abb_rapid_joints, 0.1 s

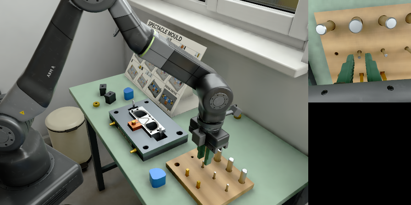R joints 49 45 80 0 55 -25, 363 -450 54, 0 0 -100, -41 -91 0, 20. Torso joints 355. Camera -166 -630 611, 69 47 -56, 56 -83 0
MoveAbsJ [49.1,45.4,79.5,0.2,55.1,-25.0], vmax, fine, tool0;
g_MoveTo 19.6;
Set_torso [355.0];

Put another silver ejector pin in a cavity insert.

MoveAbsJ [49.1,46.4,79.9,0.2,53.6,-25.0], vmax, fine, tool0;
